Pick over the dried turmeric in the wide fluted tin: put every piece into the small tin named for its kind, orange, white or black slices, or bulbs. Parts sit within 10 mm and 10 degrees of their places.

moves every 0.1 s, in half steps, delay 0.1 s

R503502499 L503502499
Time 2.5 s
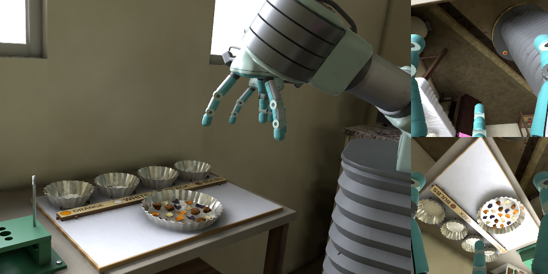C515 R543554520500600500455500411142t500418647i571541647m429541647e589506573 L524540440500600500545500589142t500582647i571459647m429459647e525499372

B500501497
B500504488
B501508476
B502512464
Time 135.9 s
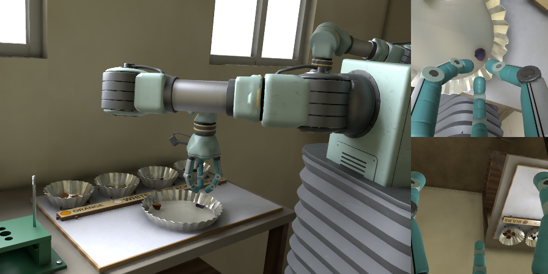C515 R586554547500600499405500468142t500418647i571541647m429541647e654506552 L505600506503600503486498599020t500519647i516491647m484491647e463532446

L499564497i502499500
L499554497
L499536497
L498520499
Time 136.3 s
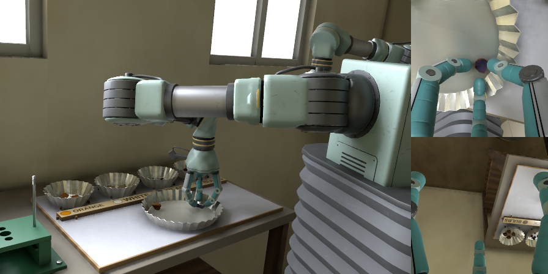C515 R586554547500600499405500468142t500418647i571541647m429541647e654506552 L506610506503600503486498599025t500521647i518490647m482490647e464536447

hold
L499504497
hold
hold
Lt500494500i496502500m504503500
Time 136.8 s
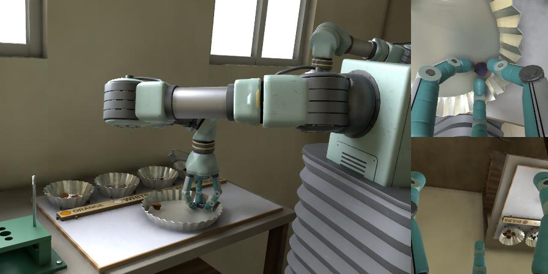C515 R586554547500600499405500468142t500418647i571541647m429541647e654506552 L506611506503600503486498599025t500521647i518490646m482490647e464537447

hold
Lt500494500i496502500m504503500
Lt500498499i499501500m502501499
Lt500496498i495503498m506503497
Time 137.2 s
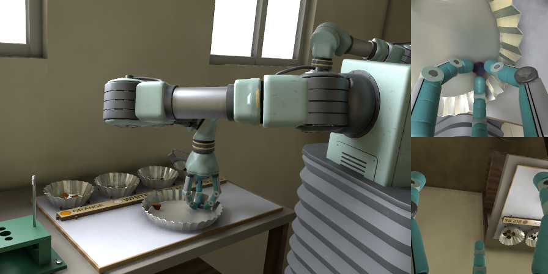C515 R586554547500600499405500468142t500418647i571541647m429541647e654506552 L506611506503600503486498599018t500516647i515491647m485491647e464537447

Lt500494497i493504496m507504496
L499498497i492505496m507504496
L499486497i495504498m505503498
L494468503498498499500t500496498i496504498m505503498
L486444513496496500500
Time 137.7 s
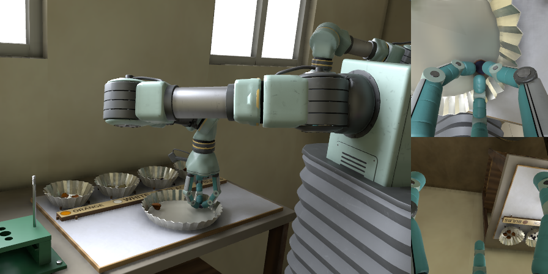C515 R586554547500600499405500468142t500418647i571541647m429541647e654506552 L506611506503600503486498599010t500513646i511492645m489494644e464537447

L468438532491492499500
L445446558488492500500
L426466580488492500500
L416482593488492500500
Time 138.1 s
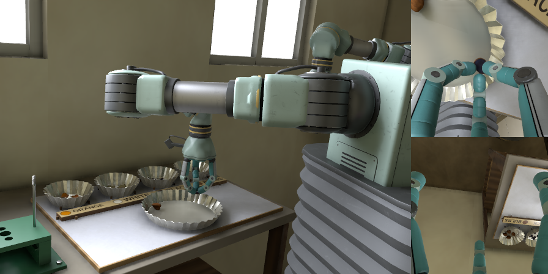C515 R586554547500600499405500468142t500418647i571541647m429541647e654506552 L500601512503600498482503598009t500513646i511492645m490495644e464532453

L413494595488490500500
L412500597488490500500
L413508595490490501500
L416520590490492501500
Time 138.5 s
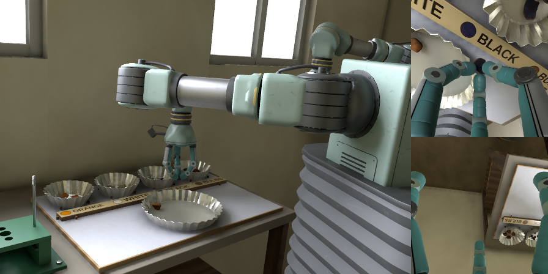C515 R586554547500600499405500468142t500418647i571541647m429541647e654506552 L487599526504600492477509597009t500513646i511492645m490495644e468530463

L426536575490492501500
L447554552490492501500
L470560529492492502500
L485552510
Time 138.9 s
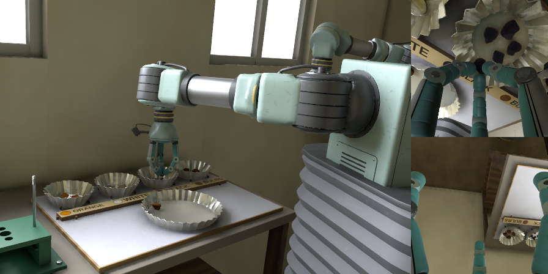C515 R586554547500600499405500468142t500418647i571541647m429541647e654506552 L475604540505599485473516595009t500513646i511492645m490495644e477532479

L495536501
hold
Lt500497499i498503499m501500500
Lt500499500i500501500m497498502
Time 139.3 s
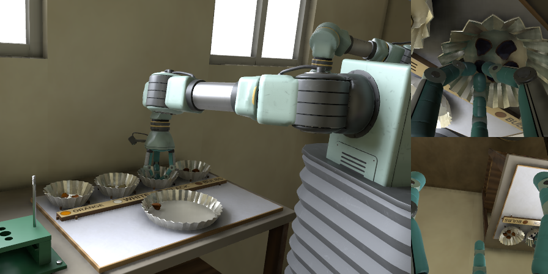C515 R586554547500600499405500468142t500418647i571541647m429541647e654506552 L473610542505598483470518594007t500512645i511492645m493496643e480536483

hold
hold
hold
hold
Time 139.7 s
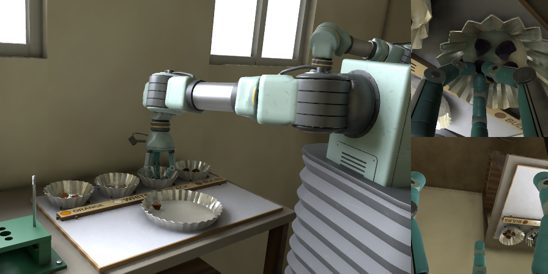C515 R586554547500600499405500468142t500418647i571541647m429541647e654506552 L473610542504599483471517594009t500512645i511492645m490494645e480536483

hold
L500502496
hold
hold
L499502495
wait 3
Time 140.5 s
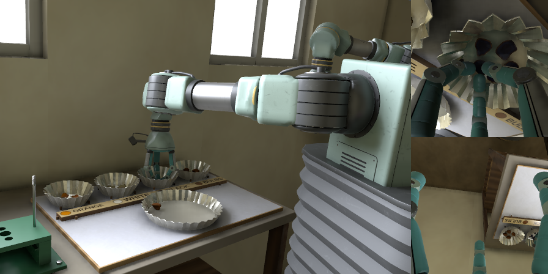C515 R586554547500600499405500468142t500418647i571541647m429541647e654506552 L473610542504599483471517594009t500512646i511492646m490494645e480536483

L499502497
L500500500t500501500i501501500m498499500
L500490500t500504500i503500500m496498501
L500478496t500506501i504499501m495497502
L501456482503500502500
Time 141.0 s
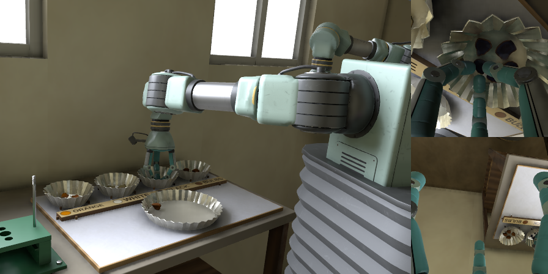C515 R586554547500600499405500468142t500418647i571541647m429541647e654506552 L473610542504598483470517594013t500515646i513492646m488493645e480536483

L503442463505500503500m497498501
L504446429509500505500
L508460398510500503500
L510480374510498503500
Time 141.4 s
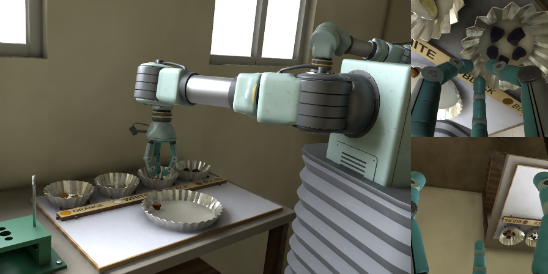C515 R586554547500600499405500468142t500418647i571541647m429541647e654506552 L473601535502599487470513595020t500518647i515491646m484491647e474530475

L513492366510498503500
L514500367510498503500
L513502374510500503500
L512502387510500503500
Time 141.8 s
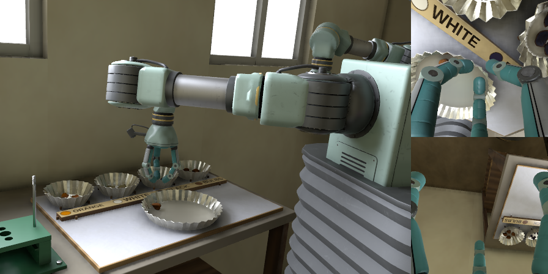C515 R586554547500600499405500468142t500418647i571541647m429541647e654506552 L476599514500600493469507595020t500518647i515491646m484491647e464529452

L509502406510500503500
L506502430509500505500
L505502452509500505500
L502502473
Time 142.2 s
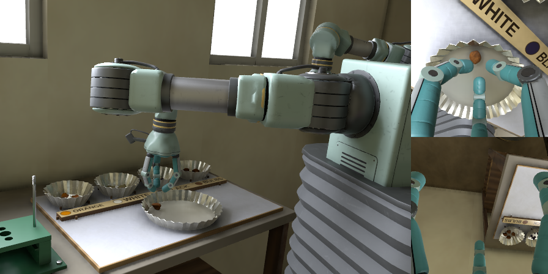C515 R586554547500600499405500468142t500418647i571541647m429541647e654506552 L477599498496600499469500595020t500518647i515491646m484491647e461529431

hold
L499502495
hold
hold
L498522499t500503500i503499500m498499500
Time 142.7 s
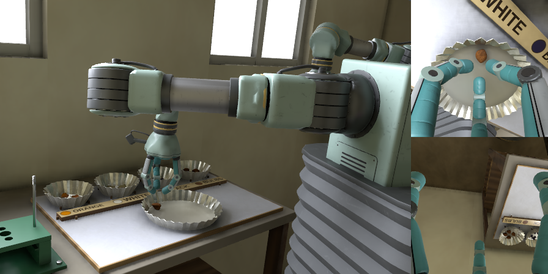C515 R586554547500600499405500468142t500418647i571541647m429541647e654506552 L477599497496600500469498595020t500518647i515491646m484491647e461529429

L497544501
L499562502t500502500i502499500
L498566499
L499552497
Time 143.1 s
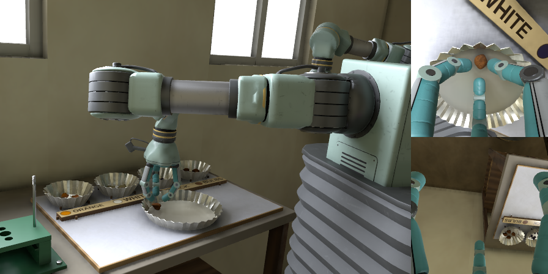C515 R586554547500600499405500468142t500418647i571541647m429541647e654506552 L477606497496600500469499595025t500521647i518490646m482490647e461531430

L499536497503500499500
L499520497
hold
hold
